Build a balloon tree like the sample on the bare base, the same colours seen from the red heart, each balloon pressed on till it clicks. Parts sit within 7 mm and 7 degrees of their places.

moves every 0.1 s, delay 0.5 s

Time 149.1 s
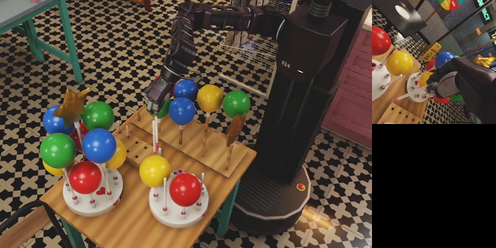C547 R487705455484599503439492421002t513531604i520545606m506547605r492534554l482533549e514670538

R517494481
R513496486499499500500
R509498490
R505499494
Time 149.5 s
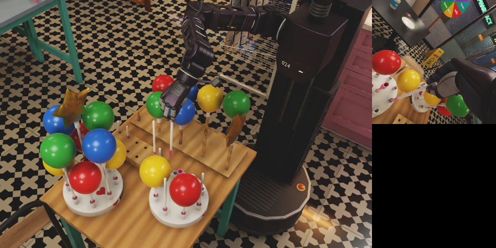C547 R501696439485599502442493419002t513531604i520545606m506546605r492534554l482533549e520663525

hold
R502500500
hold
hold
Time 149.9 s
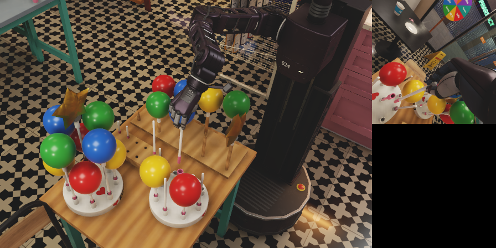C547 R508693430486599502444493418002t513531604i520545606m506546605r492534554l482533549e525661516

R501500499
R502501498
R502502497
R502503497
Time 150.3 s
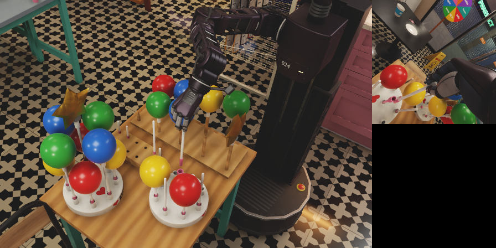C547 R508693429486599501444493417002t513531604i520545606m506546605r492534554l482533549e525661515

R502503498
R502503498
R502502498
R501502498
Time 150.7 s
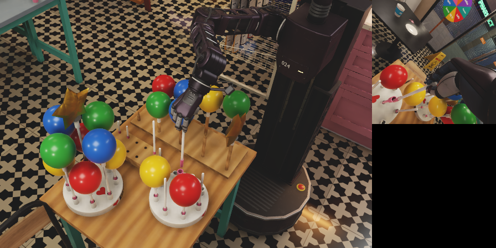C547 R508694428486599501444493417002t513531604i520545606m506546605r492534554l482533549e526662515

R501501499
hold
R502499500
hold
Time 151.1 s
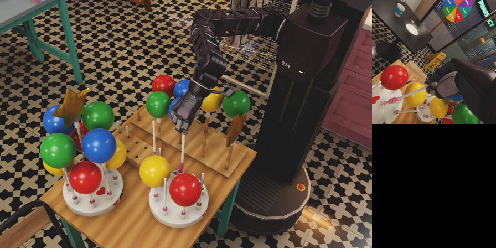C547 R509695427486599501444493417002t513531604i520545606m506547605r492534554l482533549e526662514

hold
hold
R501499500
R500500500
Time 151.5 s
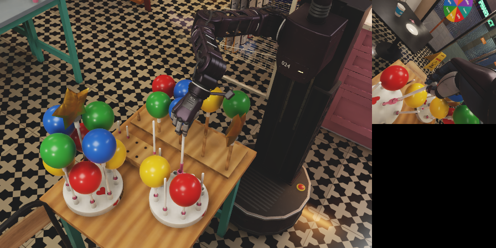C547 R509696427486599501444493417002t513531604i520545606m506546605r492534554l482533549e526663513

R499503499
R498507500
R498512502499500500500
R499514504498500500500
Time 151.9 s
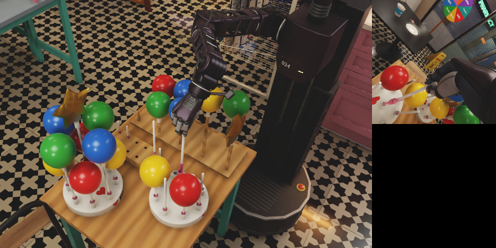C547 R509696427486599501444493417002t513531604i520545606m506546605r492534554l482533549e526663513

R500510504
hold
hold
hold
